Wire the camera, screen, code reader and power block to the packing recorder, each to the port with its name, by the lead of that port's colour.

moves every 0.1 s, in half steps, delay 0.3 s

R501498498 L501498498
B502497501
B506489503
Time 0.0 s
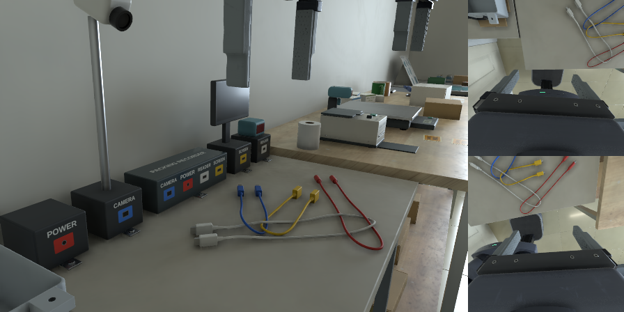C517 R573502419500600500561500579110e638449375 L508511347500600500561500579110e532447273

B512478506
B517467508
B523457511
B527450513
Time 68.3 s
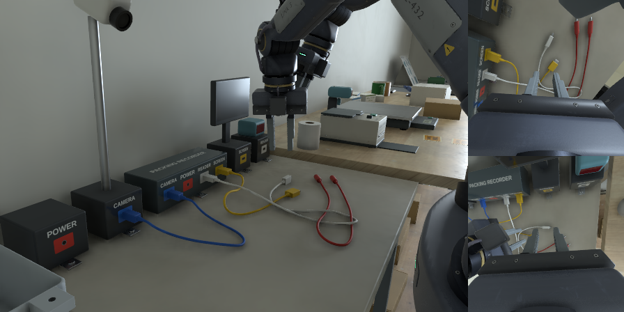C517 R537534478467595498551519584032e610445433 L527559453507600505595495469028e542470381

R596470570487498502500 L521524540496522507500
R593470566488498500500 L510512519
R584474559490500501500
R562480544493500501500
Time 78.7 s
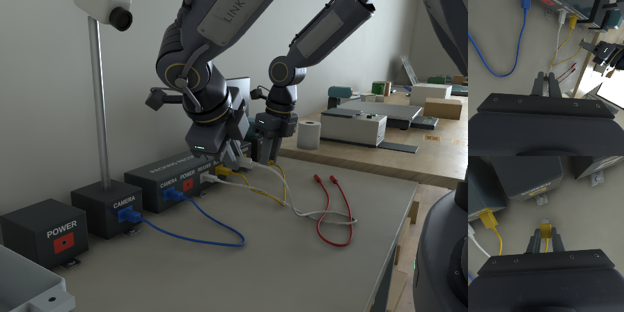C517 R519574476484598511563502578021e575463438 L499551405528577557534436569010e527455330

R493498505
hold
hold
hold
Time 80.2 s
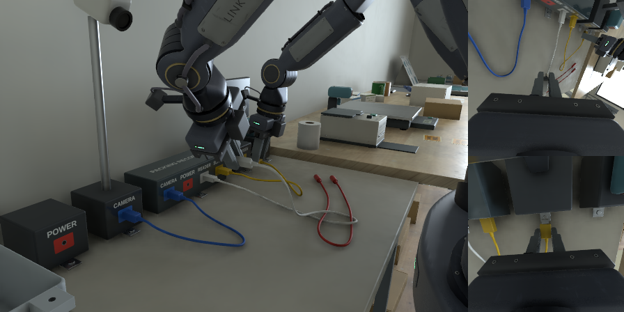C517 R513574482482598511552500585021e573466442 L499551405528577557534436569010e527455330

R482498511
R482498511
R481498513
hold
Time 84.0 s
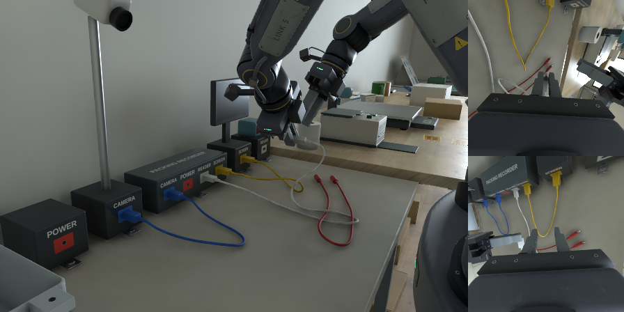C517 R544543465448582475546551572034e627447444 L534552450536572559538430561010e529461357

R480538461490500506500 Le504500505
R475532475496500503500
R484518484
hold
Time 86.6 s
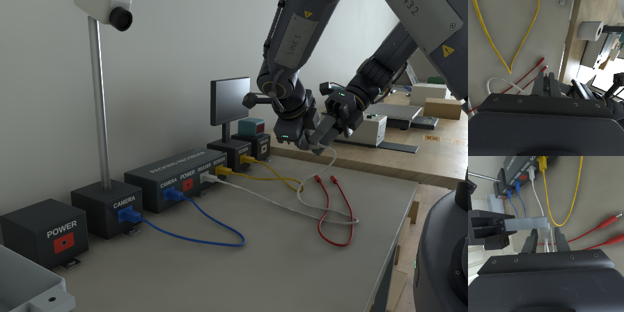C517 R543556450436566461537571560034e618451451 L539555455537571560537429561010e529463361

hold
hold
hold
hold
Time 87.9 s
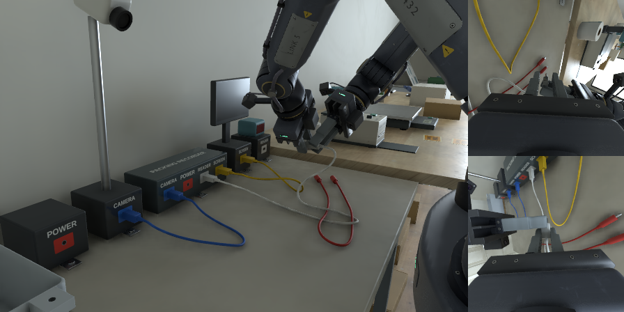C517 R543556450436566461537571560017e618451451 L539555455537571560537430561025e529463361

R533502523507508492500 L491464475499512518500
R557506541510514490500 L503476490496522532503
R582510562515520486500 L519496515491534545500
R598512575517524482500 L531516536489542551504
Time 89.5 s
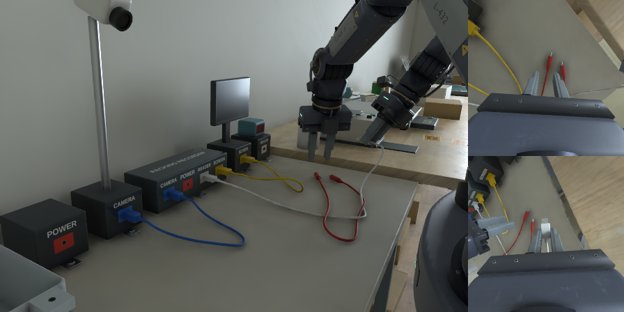C517 R583561483446584503572544553017e636447441 L551568469500598521600499508029e563471389

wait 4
R499498497
hold
hold
hold
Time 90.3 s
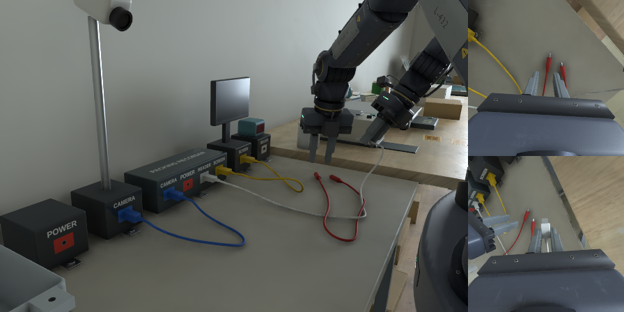C517 R583561483446584503572544554017e636447441 L551569469498598521600500506029e563472390

L503514506500504500500
L506530515500508500497
L505544516500508500500
L505548516501506498500
R500498496 L503544511501504498500
L501530507
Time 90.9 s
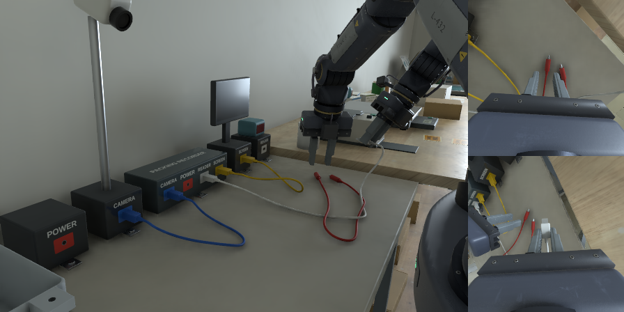C517 R583561482446584503572544554017e635447441 L552572471499598521600500503029e563475392

L502514501
L501502498
hold
L499498497500500500474
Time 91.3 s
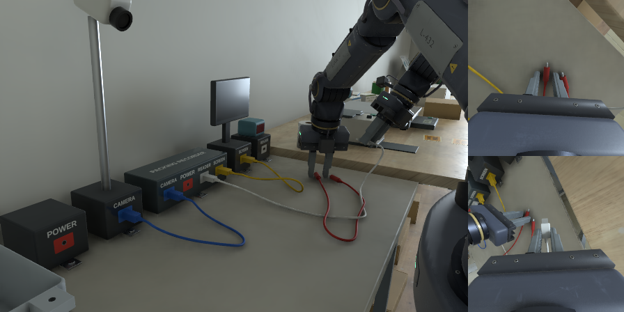C517 R583561482446584503572544554017e636447441 L552581474500598521600499500026e562481396

hold
hold
hold
hold
hold
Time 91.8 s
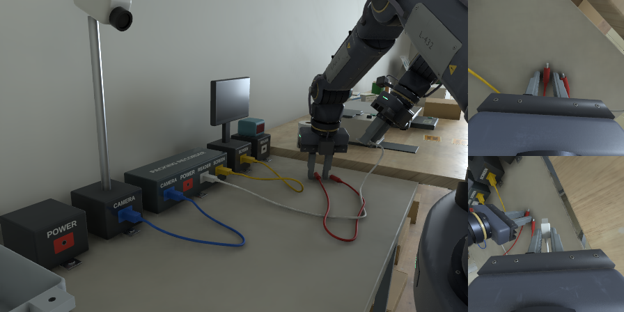C517 R583561482446584503572544554017e636447441 L552582474501598521600499500026e561481396

hold
hold
L501482498
L500464496
L491440483500492500500e513464477
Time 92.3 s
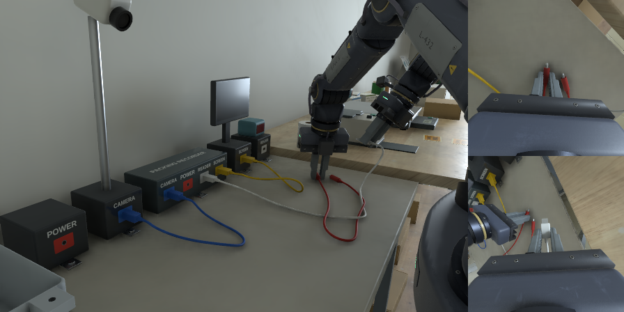C517 R583561482446584503572544554017e636447441 L552582474501598521600499500011e561481396

L480422466499482502500e516446463
L468412443499470502500
L454412423499458502500
L443420410500452500500
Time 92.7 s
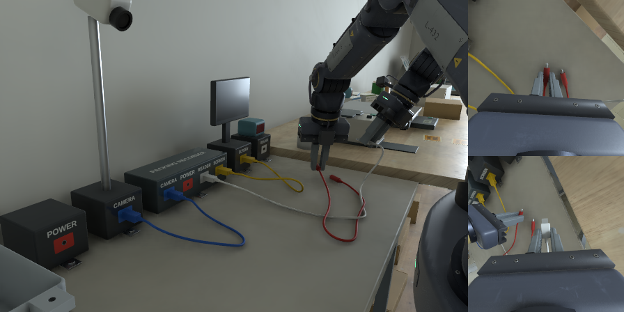C517 R583561482446584503572544554017e636447441 L551573472500598521600499504011e562477394

R498498499503500499500 L437432405500450500500
R489500503504498497500 L431450399498452499500
R477500508506496497500 L423466392498454499500
R458502518511492492500 L419476390498454499500
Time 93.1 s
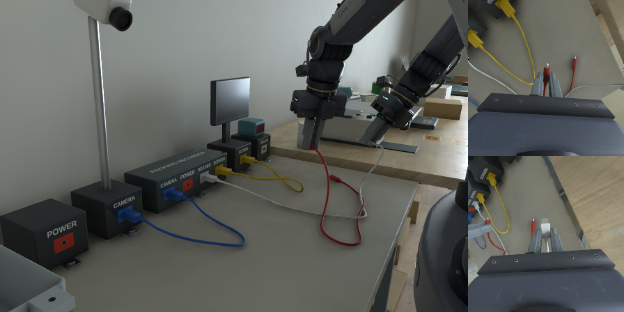C517 R583561482446584503572544554017e635447441 L541556456493598520594500533011e565462381

R441504524513486489500 L418482389497454501500e497470448
R428506531517484486500 L416482388499454502500e498474451
R421506534517484486500 L418484389499458502500e492478452
R421504534518482485500 L417492391499462502500
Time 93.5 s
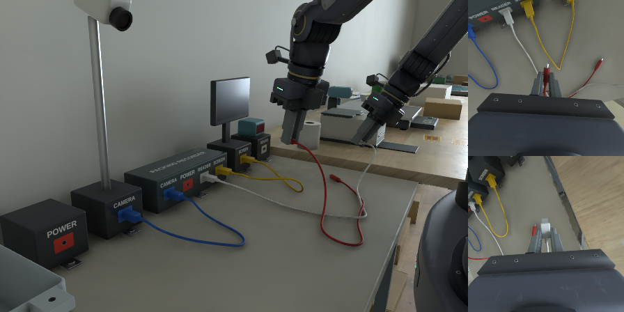C517 R576562485450586505571538559017e633447443 L525549435488598516578499563011e563452367

R420506533518482485500 L414502392500468500500
R424510533517484486500 L412514400500480500500
R428516531516484488500 L412524404499488502500
R433528529514484487500 L407530404499492502500
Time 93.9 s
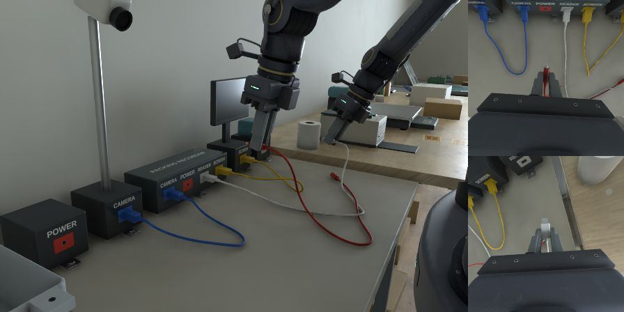C517 R558564494460591510565521573017e615450449 L505547410483598511554500584011e559447354

R437536526514486487500 L407532404500494500500
R440540526511488488500e415540505 L406532406502494501500
R444536526510488490500e422542504 L408534407
R452528524507490492500e438538504 L407538413499498502500
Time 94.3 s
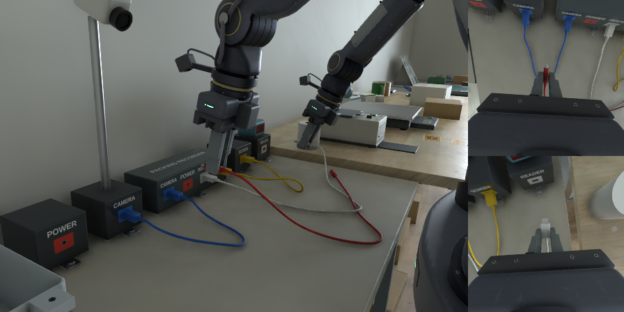C517 R543570500467593515558507581017e597456451 L486553390482598510548500588011e548448348

R459516520505494496500 L406544422
R472506514 L408556439500504500500
R482500511 L410562456500508500500
L416558474499510502500
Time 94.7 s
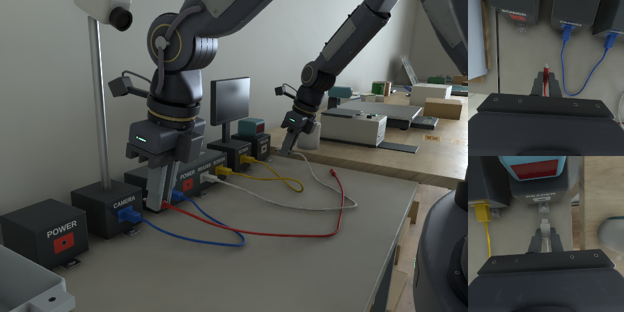C517 R532576505471594518552500585017e584464452 L466562372482598510547500588011e533454344

L430542493501508503500
L454522504
L472508509
hold
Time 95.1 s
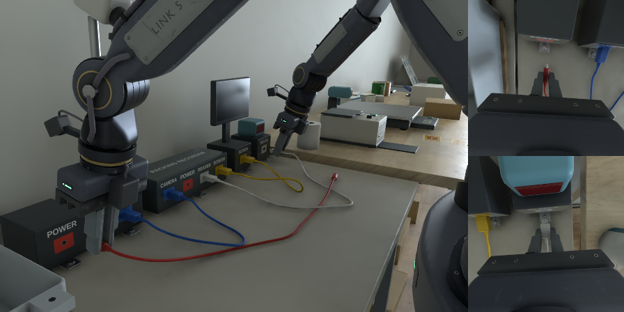C517 R530576507471594518552499585017e582466452 L449573366482598510552500586011e517465344

hold
hold
hold
hold
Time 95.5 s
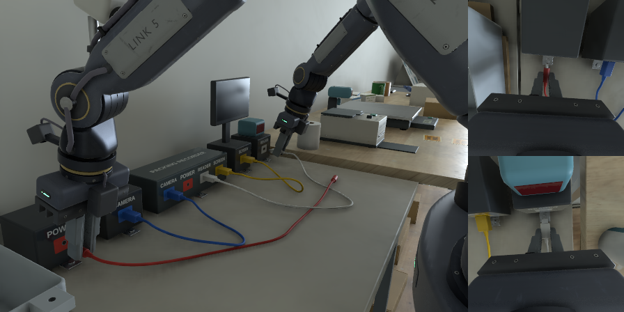C517 R530576507471594518552499585017e582465452 L445575368482598511552500585011e515468345

hold
L502498501
R502500501
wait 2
L503498499
hold
L499498502
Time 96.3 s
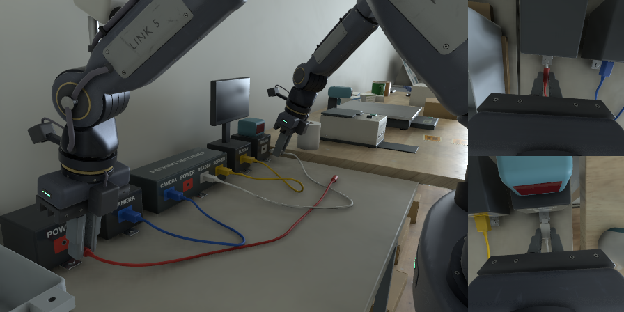C517 R530576507471594518552499585017e582466453 L445574368482598511552500585011e515468345

L493500505501502498500
L486500508
L482500511
L482498511
L483498509
L482498511
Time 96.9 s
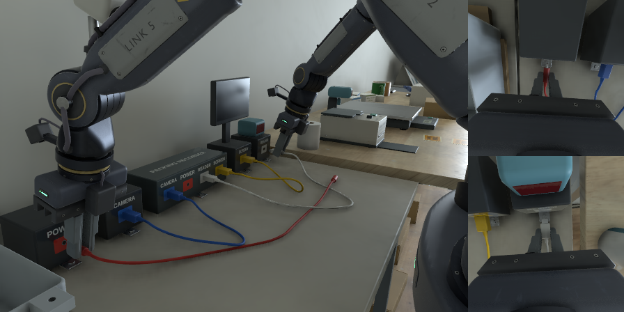C517 R530576507471594518552499585017e582466453 L443575369483598511553499585011e513470346

L481498513
L481498513e496512516
Le497510514
hold
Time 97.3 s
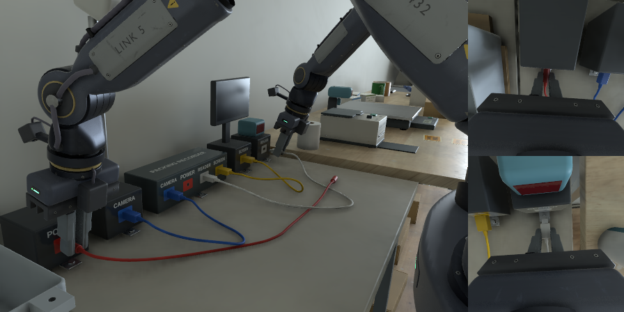C517 R530576507471594518552499585017e582466453 L441575370484598511553499585011e512472347

hold
hold
L496498503
L506498497
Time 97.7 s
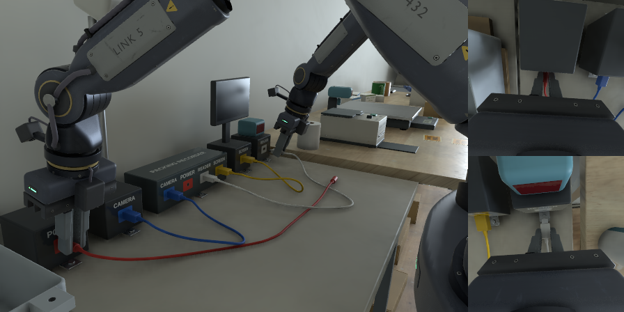C517 R530576507471594518552499585017e582466453 L440575371484598511552499585011e512473349

hold
L508498498
hold
hold
R496496503
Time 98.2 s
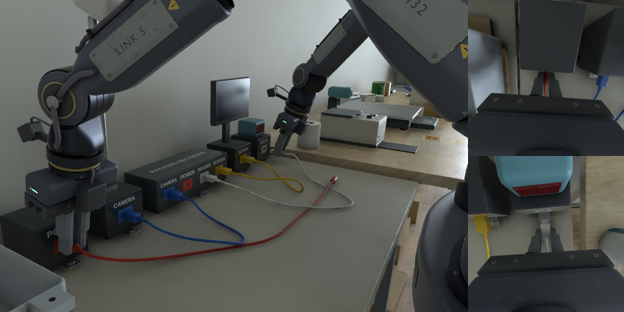C517 R530576507471594518553499585017e582466453 L440575371482598511552500585011e513471348

R488494505499498502500
R484496507
R483498509
R483498509
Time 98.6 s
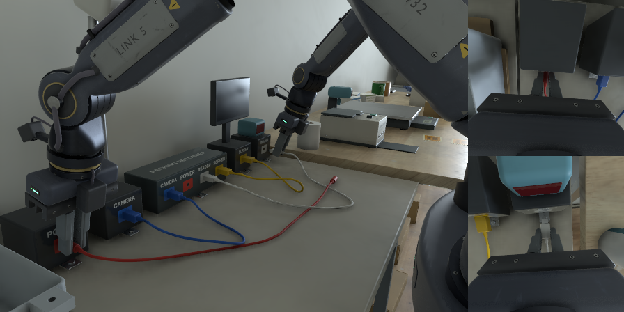C517 R530576507471594518552499585017e582466453 L440575371482598511552500585011e513471348

R483496509
R482498511
R481498513
hold
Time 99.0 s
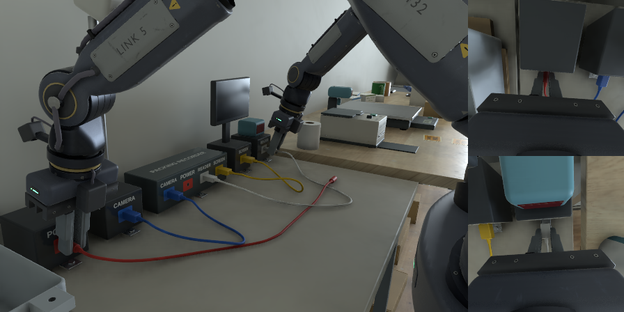C517 R526576509471594517552500586017e581468453 L440575371482598512552500585011e513471348

R485498510
hold
hold
R499498502
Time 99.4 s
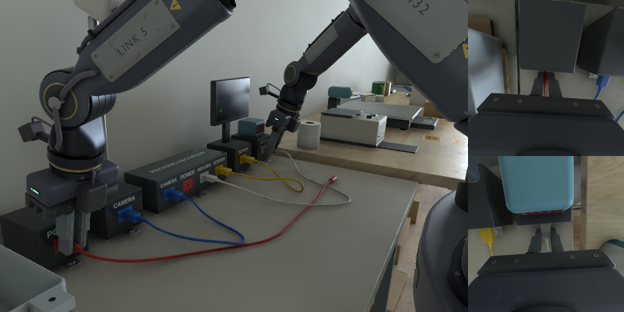C517 R525576510472595517552500586017e579469454 L440575371481598512552500585011e513472348

R506498497
R507498495
L507498495498500499500
hold
hold
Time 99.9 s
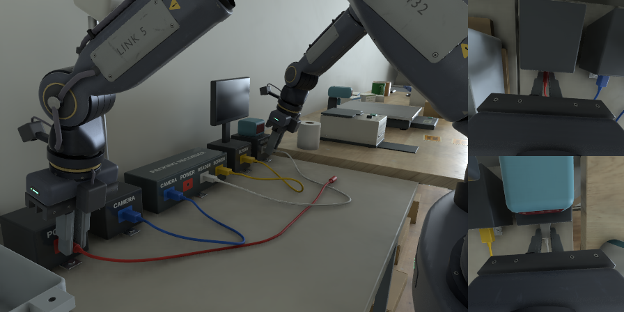C517 R525576510471594518552500586017e580468454 L440575371482598512552500585011e513471348

R504498497500500500500 L503498499500500500500
hold
hold
hold
R504498497500500500513 L504498497500500500513
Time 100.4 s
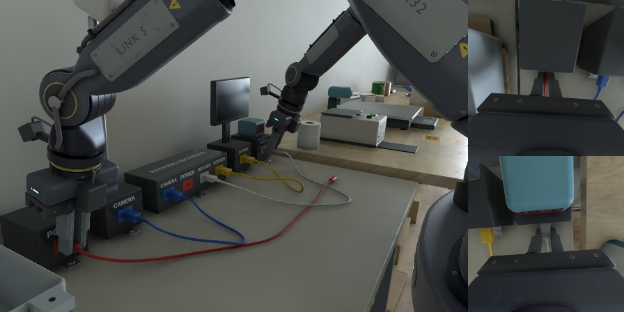C517 R525576510470594518552500586017e580468454 L440575371482598511552500585011e513471348

hold
hold
hold
hold
L500498500
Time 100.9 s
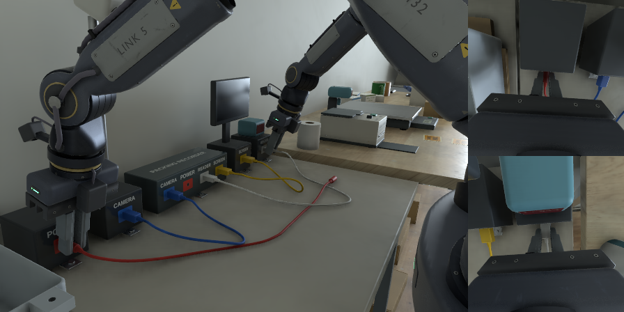C517 R525576510470594518552500585017e580468454 L440575371482598511552500585013e513471348

R506494497 L504494497
R514480492 L510482494
R526466482498504499500 L520464488500500500509
R537452470494516499500 L533438482
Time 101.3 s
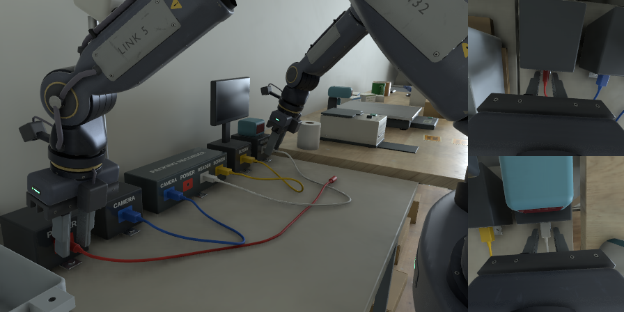C517 R525576510470594518552500585030e580468454 L440575371482598511552500585024e513471348

R547448458490532497500 L545420473501500498527
R552452444487550495500 L556406465
R551462437485566494500 L562410459498500499513
R553466434485576494500 L568418456
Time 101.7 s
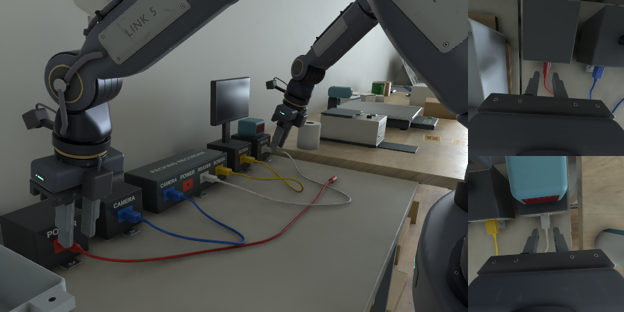C517 R531568505472594518558502581030e585460447 L445566368482598511552500585040e520462343

R554474432486580492500 L566432459
R554488432488580493500e478492409 L554454469
R552506433492580493500 L534476480
R553522431495582493500 L518490489
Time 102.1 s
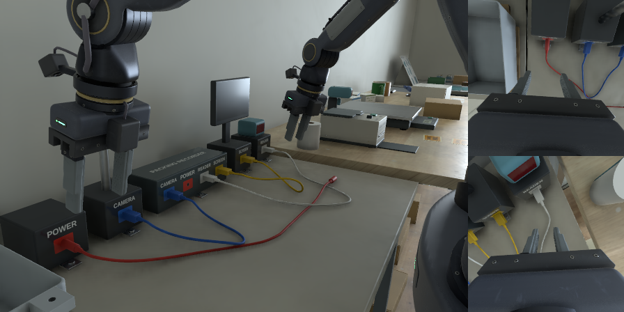C517 R542561492484597518589506545030e585453429 L458548360482598511552500585060e536450332

R554532432499582493500
R554534436501578494500
R548530444503568495500
R535522458502550497500 L502498501
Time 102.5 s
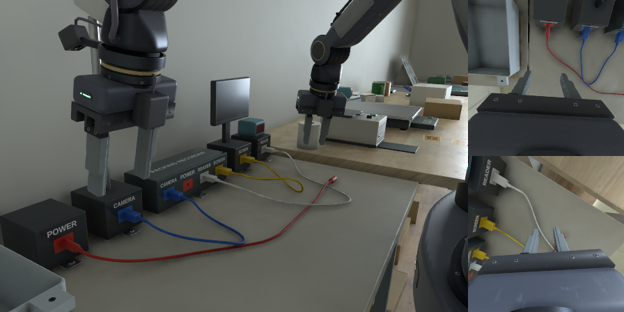C517 R551562480497598518600503496030e580454416 L464543356482598511552500585060e540448328

R522514473502530497500
R511506488501514498500
hold
hold
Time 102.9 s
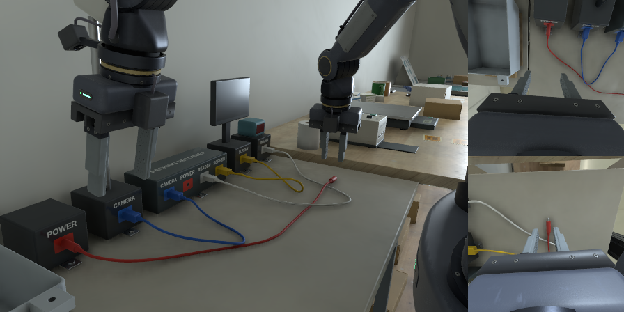C517 R561568468510598517585500448030e573460401 L464543356482598511552500585060e540448328

hold
hold
R500500500
hold
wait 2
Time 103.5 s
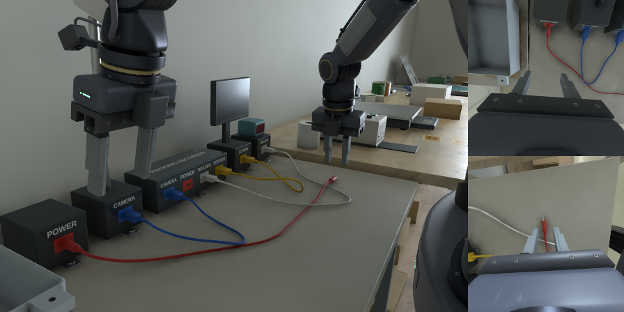C517 R561569467512598517583500445030e573461400 L464543356483598511552500585060e540448328

R498516499
R496532500500498500500
R495546502
R498550503500496500500
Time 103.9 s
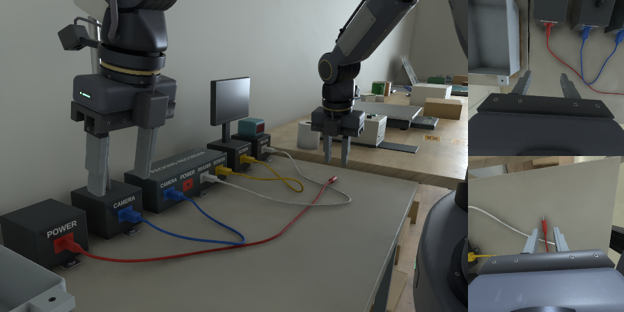C517 R561570467512598517584500445030e572461400 L464543356482598511552500585060e540448328

R503542504
R505530503
R503514502
hold
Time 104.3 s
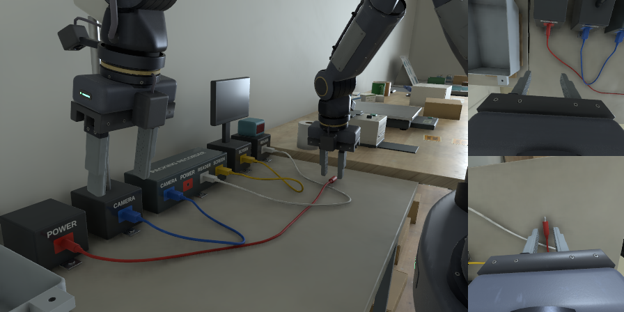C517 R560580468512598518585499447030e567465405 L464543356483598511552500585060e540448328

R502500501499500502470
hold
hold
hold
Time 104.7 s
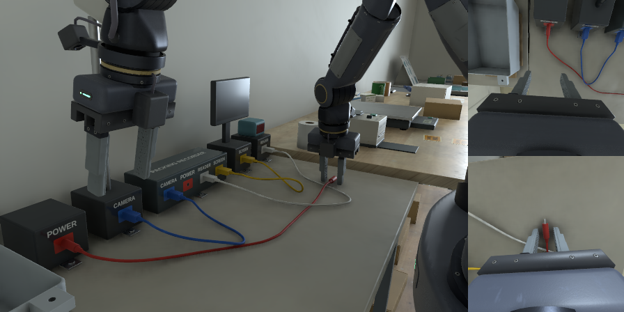C517 R560582468511598517585500447030e566466407 L464543356483598511552500585060e540448328

hold
hold
hold
hold
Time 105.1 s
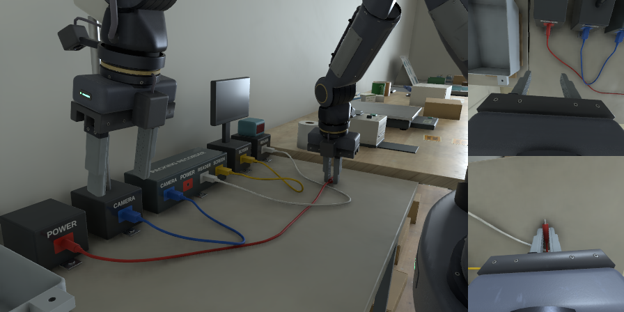C517 R560582468511598517585500447011e566466407 L464543356483598511552500585060e540448328

R503484499
R500464496500498500500
R494440485500488500500
R484422471500472500500e551464446
R472418448500452500500
R461422430500434500500
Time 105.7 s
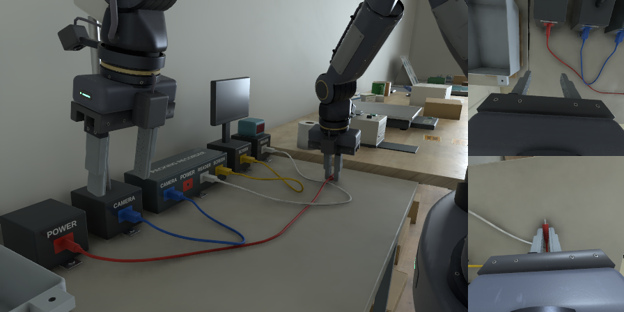C517 R560577467511598517585500448011e570462403 L464543356483598511552500585060e540448328

R450432421500422500500
R440446418498418499500
R430458417498418499500
R425468421500420500500
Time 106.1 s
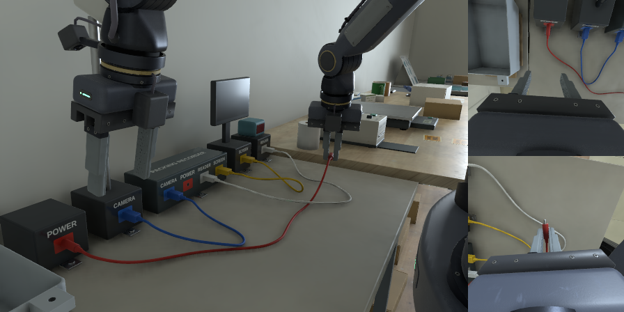C517 R553561456503598520599500483011e587453392 L464543356483598511552500585060e540448328

R418480426500422500500
R413494435500430500500
R400514446499440502500e451518509
R389532456499450502500e428534510
